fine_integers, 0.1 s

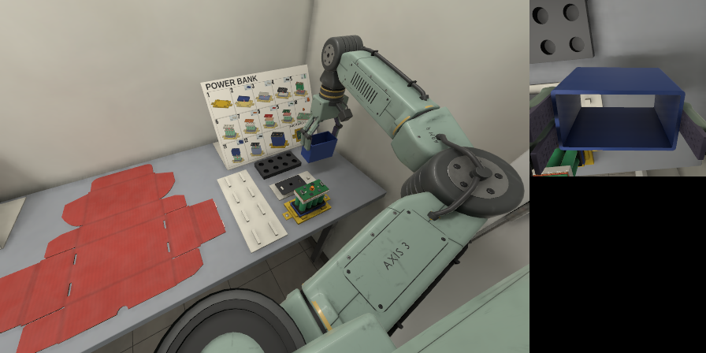R 639 -394 127, 1 -1 -100, -1 -100 1, 96. Base. Head -22 46. Camera 231 -31 489, 64 -26 -72, -38 -93 0
63935,-39370,12742,31285,-163,151,9605,0,0,0,-3890,7995

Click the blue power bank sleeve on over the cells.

59654,-36103,14542,31431,385,-48,8647,-8,-6,0,-3872,7996
